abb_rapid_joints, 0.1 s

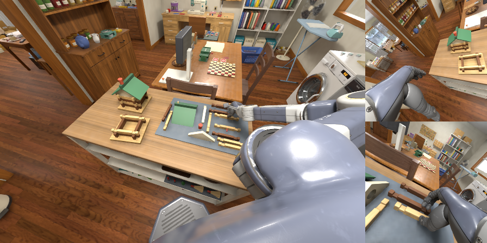R joints 90 93 -132 93 11 -27 119, 428 -555 60, 26 0 -96, 68 -71 19, 23, tips 15 28 124, 24 66 125, 6 66 126, -10 40 66, -22 39 60. L joints 61 94 -41 97 78 -107 30, 465 305 428, 0 0 -100, -100 0 0, 96, tips 15 12 123, 21 -106 124, 4 -106 125, -13 -107 122, -28 -104 102. Torso joints 630. Base. Head -28 51. Camera 100 -36 645, 55 -30 -78, -47 -88 0
T_ROB_R: MoveAbsJ [90.5,92.8,-132.1,93.1,11.0,-26.8,118.8], vmax, fine, tool0;
T_ROB_R: g_MoveTo 22.8;
T_ROB_R: Set_thumb [15.2,27.9,124.4];
T_ROB_R: Set_index [24.1,65.9,125.3];
T_ROB_R: Set_middle [6.1,65.6,125.6];
T_ROB_R: Set_ring [-9.7,40.2,65.8];
T_ROB_R: Set_little [-21.5,39.1,59.7];
T_ROB_L: MoveAbsJ [60.9,94.4,-41.3,96.9,78.2,-107.1,29.7], vmax, fine, tool0;
T_ROB_L: g_MoveTo 96.0;
T_ROB_L: Set_thumb [15.1,12.0,123.1];
T_ROB_L: Set_index [21.1,-105.7,124.2];
T_ROB_L: Set_middle [4.0,-106.2,125.3];
T_ROB_L: Set_ring [-12.5,-106.9,121.6];
T_ROB_L: Set_little [-28.1,-104.4,102.2];
Set_torso [630.0];
Set_base [0.0,0.0,0.0];
Set_head [-28.2,51.3];

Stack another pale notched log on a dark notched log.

T_ROB_R: MoveAbsJ [90.4,91.9,-132.0,92.7,10.5,-27.0,118.7], vmax, fine, tool0;
T_ROB_R: g_MoveTo 22.6;
T_ROB_R: Set_thumb [14.5,28.0,124.4];
T_ROB_R: Set_index [24.1,65.1,125.3];
T_ROB_R: Set_middle [6.0,65.0,125.5];
T_ROB_R: Set_ring [-9.8,40.3,65.9];
T_ROB_R: Set_little [-21.4,39.1,59.7];
Set_base [-0.1,0.1,0.0];
Set_head [-28.1,51.2];
